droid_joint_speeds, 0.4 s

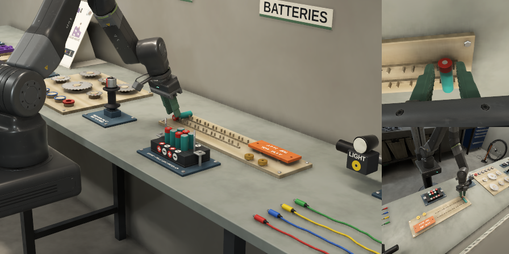R joints -19 50 92 -19 21 36, 628 102 51, 34 -1 -94, 0 100 -1, 30. Torso joints 503. Camera -532 -1463 693, 58 74 -34, 79 -62 1

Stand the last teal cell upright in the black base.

[0.00, 0.08, 0.01, -0.09, -0.08, 0.09, 0.92, 0.000]
